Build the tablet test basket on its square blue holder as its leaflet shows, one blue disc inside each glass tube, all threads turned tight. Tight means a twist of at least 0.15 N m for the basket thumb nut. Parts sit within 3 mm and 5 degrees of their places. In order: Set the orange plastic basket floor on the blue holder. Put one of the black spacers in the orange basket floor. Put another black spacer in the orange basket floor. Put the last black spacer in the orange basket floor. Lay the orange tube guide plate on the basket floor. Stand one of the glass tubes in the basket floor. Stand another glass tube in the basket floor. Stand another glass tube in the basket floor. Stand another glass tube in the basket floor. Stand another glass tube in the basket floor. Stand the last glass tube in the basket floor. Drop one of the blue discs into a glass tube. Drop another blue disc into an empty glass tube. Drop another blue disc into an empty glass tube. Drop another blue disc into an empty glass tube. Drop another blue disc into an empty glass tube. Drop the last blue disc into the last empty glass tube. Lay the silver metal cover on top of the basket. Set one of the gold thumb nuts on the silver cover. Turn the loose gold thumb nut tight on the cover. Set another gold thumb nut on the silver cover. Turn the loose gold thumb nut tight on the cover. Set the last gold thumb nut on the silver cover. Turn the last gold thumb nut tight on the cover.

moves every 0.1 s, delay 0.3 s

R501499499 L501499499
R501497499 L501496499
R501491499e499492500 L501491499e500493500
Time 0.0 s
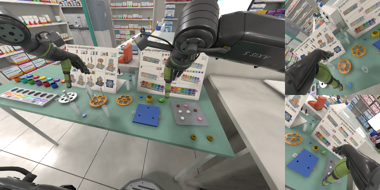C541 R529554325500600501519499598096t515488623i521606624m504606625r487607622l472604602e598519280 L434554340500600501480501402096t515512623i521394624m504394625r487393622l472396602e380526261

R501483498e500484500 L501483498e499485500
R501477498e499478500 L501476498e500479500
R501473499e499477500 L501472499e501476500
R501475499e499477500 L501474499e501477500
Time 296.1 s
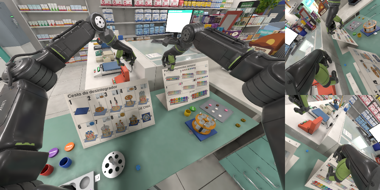C542 R541563381500600500467500595020t517522607i517572608m506543574r490540566l478539559e583532292 L482557378502600500413501452016t517475607i517431608m507456574r490459566l479461560e419537311

B513498549
B510498539
B507499528
B505499517
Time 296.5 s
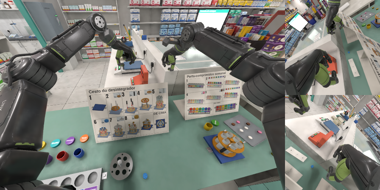C542 R541563381500600500467500595020t517522607i517572608m506543574r490540566l478539559e583532291 L482557378502600500413502452016t517475607i517431608m507456574r490459566l479461560e420537311

hold
hold
hold
hold
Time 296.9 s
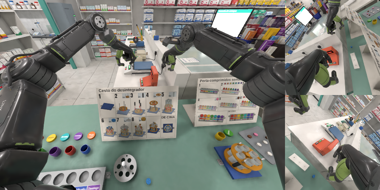C542 R541563381500600501468500595020t517522607i517572608m506543574r490540566l478539559e584532291 L482557378502600500413502452016t517475607i517431608m507456574r490459566l479461560e420537311

hold
R502511501
R504523503500499501500
R506536505499498502500
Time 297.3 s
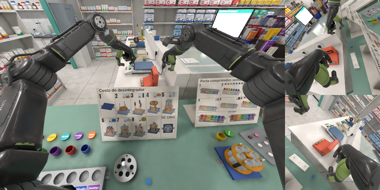C541 R541563381500600501468499595020t517522607i517572608m506543574r490540566l478539559e583532292 L482556378502600500412501452016t517475607i517431608m507456574r490459566l479461560e420537312

R507543506
R507550507500498502500
R507552508500498503500e498529505
R509553505499499503500
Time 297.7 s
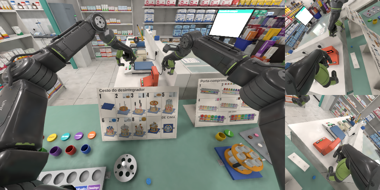C541 R542572383499600500466500594020t517522607i517572608m506543574r490540566l478539559e585538293 L482557378502600500413501452016t517475607i517431608m507456574r490459566l479461560e420537312

R509553501499500503500
R505552501500499503500
R501551501500499503500
R505547493500500500500
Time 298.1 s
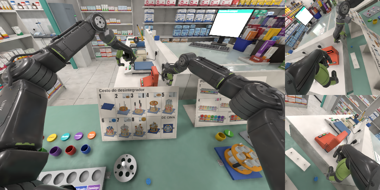C542 R545595387496600498464500593020t517522607i517572608m506543574r490540566l478539559e585550294 L482557378502600500413501452016t517475607i517431608m507456574r490459566l479461560e420537311

R512542484501502497500e516516493
R516531479502504495500
R516522477502504496500
R512514482502503497500
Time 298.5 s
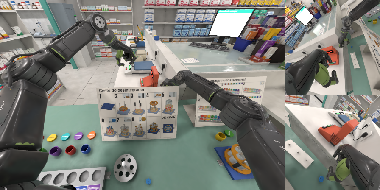C542 R547617387493600497463500593020t517522607i517572608m506543574r490540566l478539559e585563294 L482557378502600500413501452016t517475607i517431608m507456574r490459566l479461560e420537311

R507510489501502498500
R502504494
hold
R500498499500500499500
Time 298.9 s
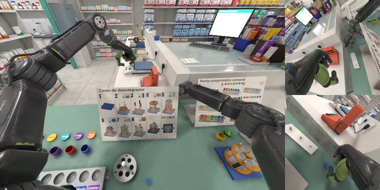C541 R553628379499600501468499595020t517522607i517572608m506543574r490540566l478539559e596565289 L482556378502600500413501452016t517475607i517431608m507456574r490459566l479461560e419537312

hold
hold
R500505498
R500511498
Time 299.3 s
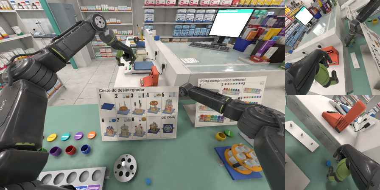C542 R554630378500600501469499595020t517522607i517572608m506543574r490540566l478539559e597565288 L482557378502600500413501452016t517475607i517431608m507456574r490459566l479461560e420537312

R500514498
R500512498
R500510498
R500506499
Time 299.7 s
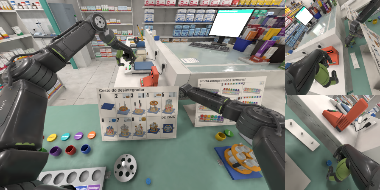C541 R554632378500600501469500595020t517522607i517572608m506543574r490540566l478539559e596566289 L482557378502600500413501452016t517475607i517431608m507456574r490459566l479461560e420537312

hold
R500500498
R501499498t500506500i500494500
Rt500507500i500497499
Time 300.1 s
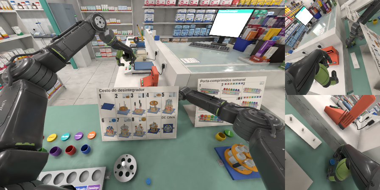C542 R554637378500600501469500595020t517522607i517572608m506543574r490540566l478539559e595569289 L482557378502600500413501452016t517475607i517431608m507456574r490459566l479461560e420537312

Rt500503499i500497499m500500499r500500498l501500499
Rt501507500i501495500m500500501r500501500l501500500
Rr500500501
Rt500501500i500495500m500500501r500500501
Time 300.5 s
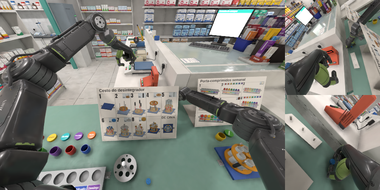C541 R554637378500600501469499595013t517528607i517568608m506543574r490540566l478539559e595569289 L482557378502600500413501452016t517475607i517431608m507456574r490459566l479461560e420537312

Rt500496500i500499500
Rt499498499i500498499m500500499r500500499l500500499
Rt500501498i501497498m500500497r500500497l500500497
Rt500503498i501495498
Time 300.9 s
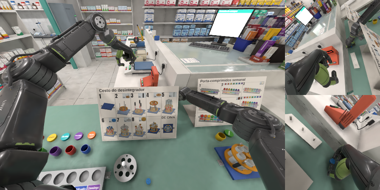C541 R554637378500600501469499595008t518531607i518564608m506543575r490540566l479539559e595569289 L482557378502600500413501452016t517475607i517431608m507456574r490459566l479461560e420537312

Rt501503499m500500497r500500497l501500497
Rm500500497r500500497l501501498
Rt500503499m500500497l501501498
Rt500503499m500500497r500500497l500500498
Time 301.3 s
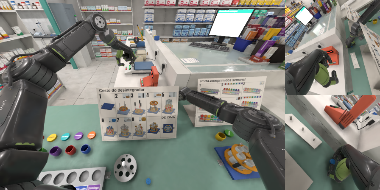C541 R554637378500600501469499595008t517530605i518562607m506543572r490540563l479539557e595569289 L482557378502600500413501452016t517475607i517431608m507456574r490459566l479461560e420537312

Ri500496499m500500497l500500498
hold
R499499499m500500497r500501498l500501499
hold
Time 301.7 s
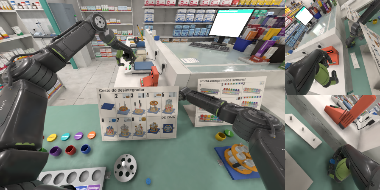C541 R554637378500600501469499595007t518531606i518562607m506543568r490540560l479540554e595569289 L482557378502600500413501452016t517475607i517431608m507456574r490459566l479461560e420537312

hold
Rm500501499r499502499l500501499
hold
hold
R500498498
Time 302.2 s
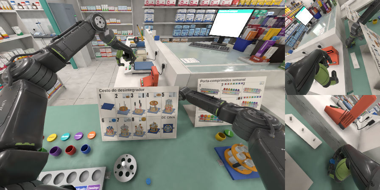C541 R554637378500600501469499595007t518531606i518562608m506544564r490542558l478541552e595569289 L482557378502600500413501452016t517475607i517431608m507456574r490459566l479461560e420537312

R500494500
R499489503500499500500
R495478509500497500500
R491466516500496500500
R489456521500495500500
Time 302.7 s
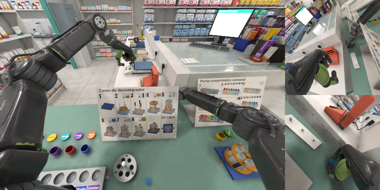C541 R554636379500600501469499595007t518531606i518562608m506544564r490542557l478541552e595569289 L482557378502600500413501452016t517475607i517431608m507456574r490459566l479461560e420537312

R489451521500494500500
R492448514501493500500e477476511
R497447502501492500500
R507452485500494500500
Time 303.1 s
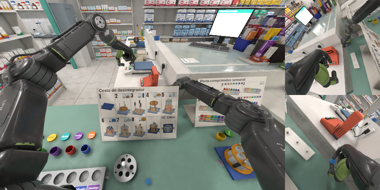C542 R550621386500600500463500593007t518531606i518562608m506544564r490542557l478541552e588565293 L482557378502600500413501452016t517475607i517431608m507456574r490459566l479461560e420537312

R515463468500496500500
R522475456500497500500t499501499i501495497
R524482451
R524487449499499501500
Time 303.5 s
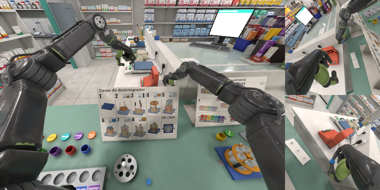C542 R550600385501600501454499589007t518531606i518562608m506544564r490542557l478541552e588554293 L482557378502600500413502452016t517475607i517431608m507456574r490459566l479461560e420537311

R524490448499499501500e543494463
R525490448e539493461
R526488449
R531488455499501500500
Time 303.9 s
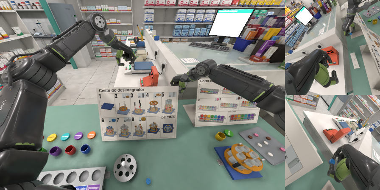C541 R559593365500600501451499587007t517531606i518562607m506544564r490542557l478541552e609550281 L482556378502600500413501452016t517475607i517431608m507456574r490459566l479461560e419537312

R539488465499503500500
R547492476499504500500
R552499483499505500500 L500499499
R554504488499505500500
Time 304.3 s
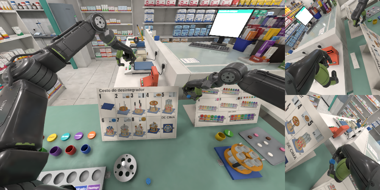C541 R572589345500600502452499588007t517531606i518562607m506544564r490542557l478541552e625548263 L482557378502600500413501452016t517475607i517431608m507456574r490459566l479461560e419537312

R553503492499506500500e509502477
R548499495500506500500
R540497497500506500500
R530497498500505500500
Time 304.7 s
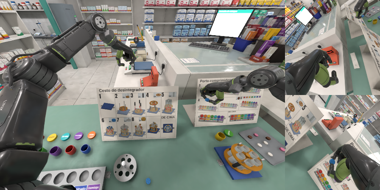C541 R594588339500600501458499591007t517531606i518562607m506544564r490542557l478541552e632550248 L482557379501600500413501452016t517475607i517431608m507456574r490459566l479461560e419537312

R520498498500503499500
R512498499500502499500
R505499499
R500499499
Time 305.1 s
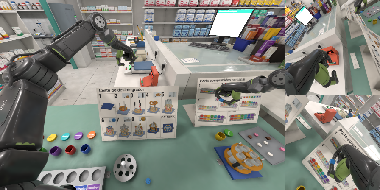C541 R610588338500600501466499594007t517531606i518562607m506544564r490542557l478541552e634550242 L482556379501600500413501452016t517475607i517431608m507456574r490459566l479461560e419537312

hold
hold
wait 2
R498498500
R497498500
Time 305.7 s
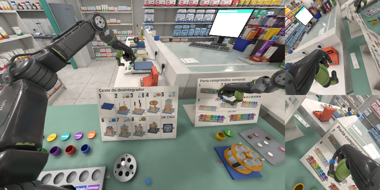C541 R612588338500600501467499594007t517531606i518562607m506544564r490542557l478541552e634550241 L482556379501600500413501452016t517475607i517431608m507456574r490459566l479461560e419537312

hold
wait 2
B498500500
B489501500
B476503500
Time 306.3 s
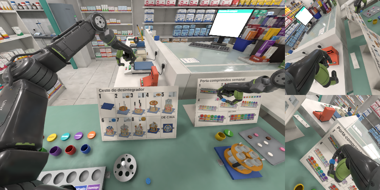C541 R612588338500600501467499594007t517531606i518562607m506544564r490542557l478541552e634550242 L482556379501600500413501452016t517475607i517431608m507456574r490459566l479461560e420537312

B463504499
B452505499
B444505499
B439506499
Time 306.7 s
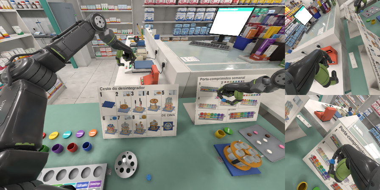C542 R611588337500600500467500594007t517531606i518562607m506544564r490542557l478541552e634550240 L482557377501600499413501451016t517475607i517431608m507456574r490459566l479461560e419537311

B437506499
B437506499
B442506499
B450505499
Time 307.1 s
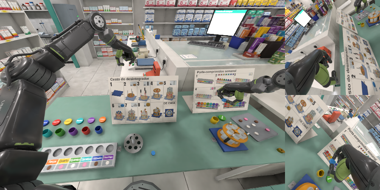C541 R612587337500600501467499594007t517531606i518562607m506544564r490542557l478541552e636550245 L482556378502600500413502452016t517475607i517431608m507456574r490459566l479461560e420537315

B459504499
B470503499
B483502500
hold
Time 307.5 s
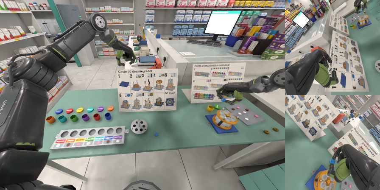C541 R612587339500600501467499594007t517531606i518562607m506544564r490542557l478541552e635550246 L482556379502600500413502452016t517475607i517431608m507456574r490459566l479461560e421537316

hold
hold
hold
hold
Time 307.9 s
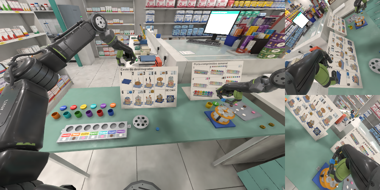C541 R612588339500600501467499594007t517531606i518562607m506544564r490542557l478541552e635550243 L482556379502600500413502452016t517475607i517431608m507456574r490459566l479461560e420537314

hold
hold
hold
hold
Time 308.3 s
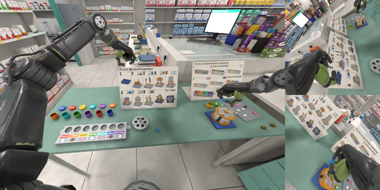C541 R612588338500600501467499594007t517531606i518562607m506544564r490542557l478541552e634550241 L482556378501600500413501452016t517475607i517431608m507456574r490459566l479461560e419537312

R506506504 L499499499
R514514507
R521523511 L499498498
R526529514
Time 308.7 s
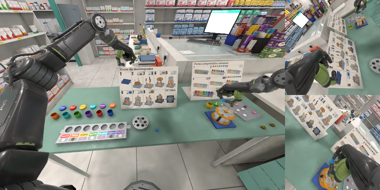C541 R612588338500600501467499594007t517531606i518562607m506544564r490542557l478541552e634550242 L482556379501600500413501452016t517475607i517431608m507456574r490459566l479461560e420537312

R528532515500501500500
R527533515
R521528512
R514521508
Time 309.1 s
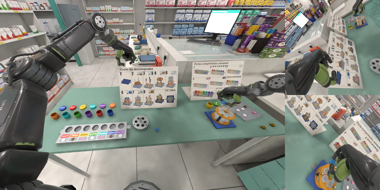C541 R622599344500600500467500594007t517531606i518562607m506544564r490542557l478541552e633554245 L482556378501600500413501452016t517475607i517431608m507456574r490459566l479461560e419537312

R508513504
R502507501
R500503499
R499501499
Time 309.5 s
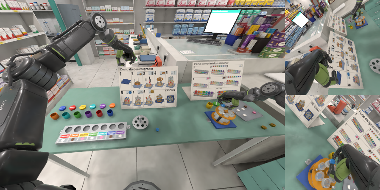C541 R630611349500600500467500595007t517531606i518562607m506544564r490542557l478541552e631559251 L482556378501600500413501452016t517475607i517431608m507456574r490459566l479461560e419537312

hold
R499499499
hold
hold
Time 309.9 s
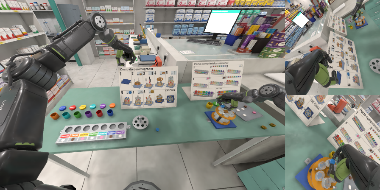C541 R631612349500600501467499595007t517531606i518562607m506544564r490542557l478541552e630560252 L482556378501600500413501452016t517475607i517431608m507456574r490459566l479461560e419537312

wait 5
R499499498
R498500497
R498502497
R498503498
hold
hold
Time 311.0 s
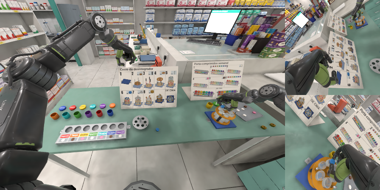C541 R631613349500600501468499595007t517531606i518562607m506544564r490542557l478541552e631560252 L482556378501600500413501452016t517475607i517431608m507456574r490459566l479461560e419537312

R499499500
hold
hold
hold
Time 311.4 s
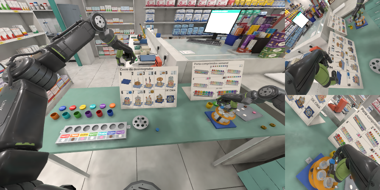C541 R631614348500600501468500595007t517531606i518562607m506544564r490542557l478541552e631560251 L482556378501600500413501452016t517475607i517431608m507456574r490459566l479461560e419537312

hold
Ri501496498
Rt499500500i500499500
Rt500499500i500501500
Rt500497500i500503500
Rt500495500i499505500
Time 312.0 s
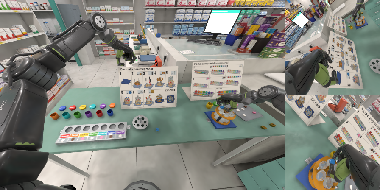C541 R631614349500600501467500595007t517531606i518562607m506544564r490542557l478541552e630561252 L482556378501600500413501452016t517475607i517431608m507456574r490459566l479461560e419537312

Rt500494500i499506500m500499504r500498503l500500502
Rt500497500i499504500m500499507r501497504l500500503
Rm500499507r500499506l500499504
Rm500500506r500500505l501498505
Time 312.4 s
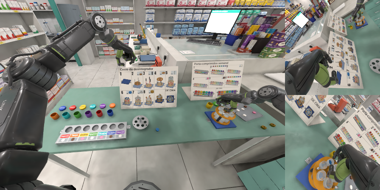C541 R631614349500600501467500595014t517527606i517566608m506544564r490542557l478541552e630561252 L482556378501600500413501452016t517475607i517431608m507456574r490459566l479461560e419537312

Rl501498503
Rr500500502l501499503
Rr500500502
Rm500500501
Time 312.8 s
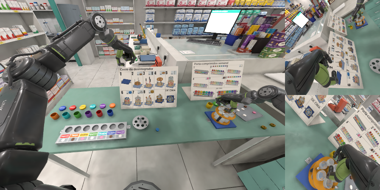C541 R631614349500600501467500595016t517525606i517569608m506543573r490540564l479540557e630561252 L482556378501600500413501452016t517475607i517431608m507456574r490459566l479461560e419537312

R498498499
R496492499
R493486498e500493499
R482485495500499500500e502491497
R469489493500498500500t500497500i500503500e503492494
R460497490500497500500
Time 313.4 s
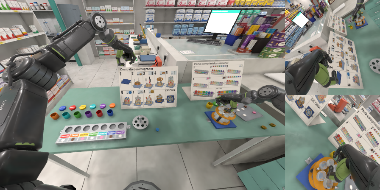C541 R630613349500600501468500595016t517525606i517569608m506543574r490540566l479539559e631560252 L482556378501600500413501452016t517475607i517431608m507456574r490459566l479461560e419537312

R456500489500497500500
R451506488500496500500
R448508487500496500500
R448508486500496500500
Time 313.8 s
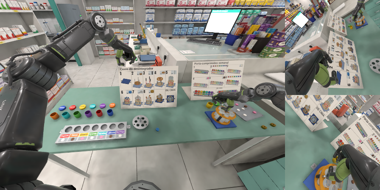C541 R619608346500600501465499594020t517523606i517571608m506543574r490540566l479539559e632557248 L482556378501600500413501452016t517475607i517431608m507456574r490459566l479461560e420536312

R448507486500496501500
R447508486500496501500e496500510
R447508486500496500500e494500514
R447508487500496500500e492501518
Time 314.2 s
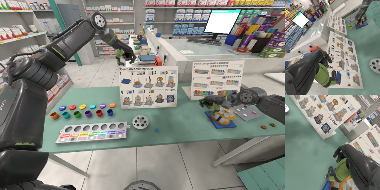C541 R598612341501600501460499592021t517522606i517572608m506543574r490540566l479539559e632557248 L482556378501600500413501452016t517475607i517431608m507456574r490459566l479461560e420536312

R447510486499496500500
R449509486500497500500
R449509486500497500500
R448509486500496501500
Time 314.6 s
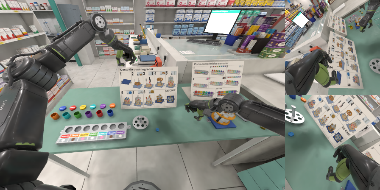C541 R575617336500600501455500589021t517522606i517572608m506543574r490540566l479539559e630558253 L482556378501600500413501452016t517475607i517431608m507456574r490459566l479461560e419537312

R449509486500496501500
R451508487500496500500e480508527
R453508487500496500500
R461509489500497500500
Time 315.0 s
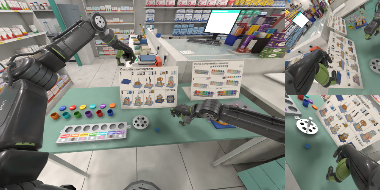C541 R553621331500600500450500587021t517522606i517572608m506543574r490540566l479539559e625562262 L482556378501600500413501452016t517475607i517431608m507456574r490459566l479461560e420537312

R470510491500498500500
R482511494
R491511497
hold
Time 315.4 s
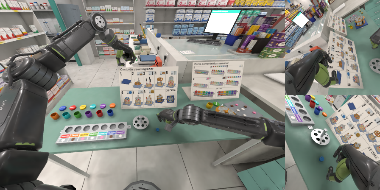C541 R534625326500600500445500584021t517522606i517572608m506543574r490540566l479539559e616566273 L482556378502600500413501452016t517475607i517431608m507456574r490459566l479461560e420537312

R500501499
hold
hold
hold
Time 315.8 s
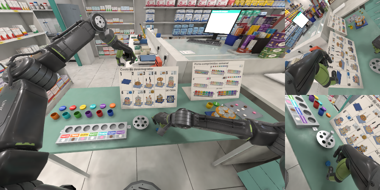C541 R528630324501600500445500583021t517522606i517572608m506543574r490540566l479539559e613570276 L482556378502600500413501452016t517475607i517431608m507456574r490459566l479461560e420537312

hold
R501500499
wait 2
R501499499
hold
R500500499
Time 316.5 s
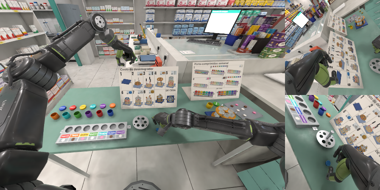C541 R528630325500600500445500583021t517522606i517572608m506543574r490540566l479539559e613570276 L482556378502600500413501452016t517475607i517431608m507456574r490459566l479461560e420537312

R499504498501499500500
R499510498
R500513498
R500513498
R500510498
